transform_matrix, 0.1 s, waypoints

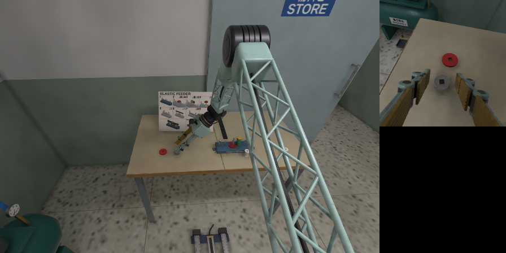R 856 228 874, -4 67 -74, 100 6 0, 60. Camera 66 205 1670, 78 -5 -63, -6 -100 0
matrix: -0.046 0.998 -0.040 0.856 0.736 0.061 0.674 0.228 0.675 0.001 -0.738 0.874; gripper: 0.060

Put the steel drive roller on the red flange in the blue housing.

matrix: -0.033 0.999 -0.036 0.855 0.737 0.049 0.674 0.237 0.675 -0.004 -0.738 0.853
